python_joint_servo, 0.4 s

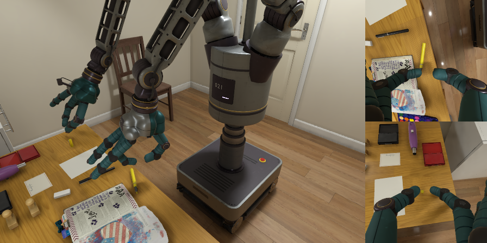R joints -12 59 -34 99 163 15 -70, 886 -330 868, 61 -11 -78, -11 -99 5, 28, tips 0 -33 232, 37 163 207, 0 23 234, -37 163 207. L joints -5 57 -5 90 -21 27 3, 785 101 843, 14 -11 -98, -95 28 -16, 28, tips 0 32 207, 37 -164 206, 0 -24 211, -37 -164 206. Torso joints 160. Camera 1107 689 1413, -58 -63 -52, -73 69 -2
right.servo_j([-0.209, 1.036, -0.593, 1.725, 2.845, 0.262, -1.218])
right.gripper.move(0.028)
right.move_thumb(0.000, -0.033, 0.232)
right.move_index(0.037, 0.163, 0.207)
right.move_middle(0.000, 0.023, 0.234)
right.move_ring(-0.037, 0.163, 0.207)
left.servo_j([-0.079, 1.003, -0.086, 1.569, -0.374, 0.464, 0.046])
left.gripper.move(0.028)
left.move_thumb(0.000, 0.032, 0.207)
left.move_index(0.037, -0.164, 0.206)
left.move_middle(0.000, -0.024, 0.211)
left.move_ring(-0.037, -0.164, 0.206)
torso.move(0.160)

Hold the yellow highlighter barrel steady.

right.servo_j([-0.275, 1.154, -0.682, 1.661, 2.815, 0.241, -1.003])
right.gripper.move(0.026)
right.move_thumb(0.000, -0.030, 0.232)
right.move_index(0.037, 0.165, 0.207)
right.move_middle(0.000, 0.026, 0.234)
right.move_ring(-0.037, 0.164, 0.207)
left.servo_j([-0.124, 1.147, -0.101, 1.403, -0.420, 0.532, 0.012])
left.gripper.move(0.020)
left.move_thumb(0.000, 0.028, 0.207)
left.move_index(0.037, -0.163, 0.208)
left.move_middle(0.000, -0.022, 0.210)
left.move_ring(-0.037, -0.163, 0.208)
